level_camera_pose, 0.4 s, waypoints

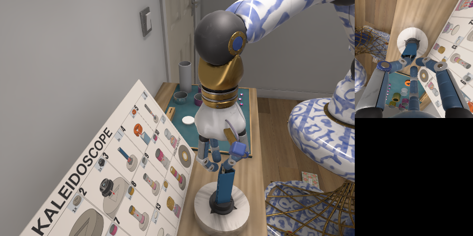R 67 361 318, 5 100 -4, -93 6 36, 12, tips 0 -16 146, 12 7 146, -11 7 146. Base. Camera 1364, -3 61 79, 100 5 0
R517590329505600496407506536012t500500500i500500500m500500500 B500500500

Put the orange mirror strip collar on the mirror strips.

R517588329505600496407506536013t500501500i501500501m499501500
